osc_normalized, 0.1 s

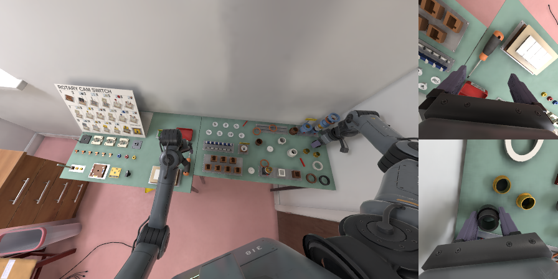R 284 -747 22, 0 0 -100, -4 100 0, 46. L 461 46 126, 0 0 -100, 0 100 0, 94. Base. Camera 215 -19 821, 37 -13 -92, -33 -94 0

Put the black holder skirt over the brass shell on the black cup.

[-0.004, 0.068, 0.041, 0.000, 0.000, 0.000, 0.23, 0.000, 0.000, 0.000, 0.000, 0.000, 0.000, -1.00, 0.000, 0.000, 0.000]
